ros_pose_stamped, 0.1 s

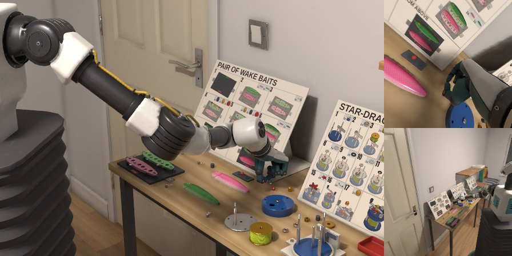R 369 -642 29, 0 0 -100, 85 -52 0, 0, tips 18 36 106, 19 54 108, 7 44 69, -10 41 61, -22 40 55. Base. Camera -1198 -809 837, 90 22 -38, 23 -97 -2
pose: {position: {x: 0.3691, y: -0.6416, z: 0.0286}, orientation: {x: 0.872, y: 0.490, z: 0.002, w: 0.000}}
gripper: {position: 0.0000}
thumb: {thumb_x: 0.0179, thumb_y: 0.0361, thumb_z: 0.1062}
index: {index_x: 0.0188, index_y: 0.0542, index_z: 0.1077}
middle: {middle_x: 0.0068, middle_y: 0.0439, middle_z: 0.0689}
ring: {ring_x: -0.0100, ring_y: 0.0414, ring_z: 0.0607}
little: {little_x: -0.0216, little_y: 0.0405, little_z: 0.0550}
base: {forward: 0.0000, left: 0.0000, turn_left: 0.000}

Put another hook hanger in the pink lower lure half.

pose: {position: {x: 0.3700, y: -0.6435, z: 0.0266}, orientation: {x: 0.872, y: 0.490, z: 0.002, w: 0.000}}
thumb: {thumb_x: 0.0174, thumb_y: 0.0381, thumb_z: 0.1049}
index: {index_x: 0.0188, index_y: 0.0523, index_z: 0.1068}
middle: {middle_x: 0.0068, middle_y: 0.0439, middle_z: 0.0688}
ring: {ring_x: -0.0101, ring_y: 0.0415, ring_z: 0.0612}
little: {little_x: -0.0212, little_y: 0.0405, little_z: 0.0550}
base: {forward: -0.0005, left: 0.0194, turn_left: -0.020}
